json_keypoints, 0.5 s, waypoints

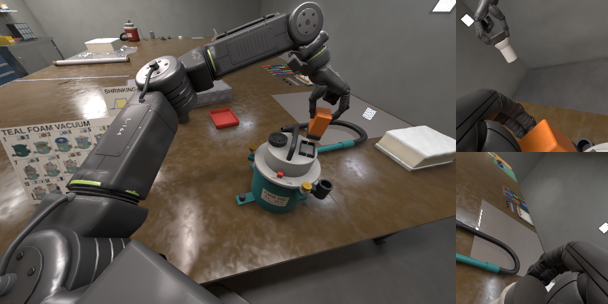R 544 -345 421, 26 5 -96, 94 19 26, 35, tips 11 13 104, 20 61 105, 5 62 105, -9 36 47, -18 35 42. L 545 -19 371, 0 -8 -100, -8 99 -8, 28, tips 11 -18 104, 18 -58 105, 4 -58 105, -9 -36 47, -18 -35 43. Base. Head 28 43. Camera 128 36 569, 65 34 -68, 46 -89 0
{"right": {"points": [513.2, -351.6, 537.0, 518.0, -350.4, 414.0, 570.4, -339.7, 428.6], "thumb": [10.9, 13.4, 104.3], "index": [20.3, 60.9, 105.3], "middle": [4.6, 62.0, 105.2], "ring": [-8.9, 35.9, 47.2], "little": [-18.3, 35.0, 42.4]}, "left": {"points": [545.9, -8.7, 490.5, 543.6, 5.1, 369.0, 547.4, -42.3, 372.9], "thumb": [10.9, -17.6, 104.2], "index": [18.1, -57.9, 105.3], "middle": [3.5, -58.1, 105.3], "ring": [-8.7, -35.9, 47.1], "little": [-18.2, -34.7, 43.0]}, "base": [0.0, 0.0, 0.000], "head": [0.480, 0.750]}

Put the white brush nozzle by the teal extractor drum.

{"right": {"points": [512.7, -351.5, 537.3, 524.7, -349.0, 416.2, 563.0, -341.1, 427.0], "thumb": [17.9, 51.4, 90.3], "index": [17.3, 40.0, 98.3], "middle": [4.2, 41.9, 96.3], "ring": [-9.1, 36.2, 47.1], "little": [-17.7, 34.3, 43.0]}, "left": {"points": [545.1, -7.8, 461.9, 543.3, -1.5, 340.9, 545.9, -34.2, 343.7], "thumb": [16.3, -56.8, 87.1], "index": [16.8, -37.0, 98.0], "middle": [4.7, -38.7, 97.8], "ring": [-9.0, -35.4, 46.8], "little": [-17.9, -34.7, 42.9]}, "base": [-0.1, 0.0, 0.000], "head": [0.479, 0.750]}
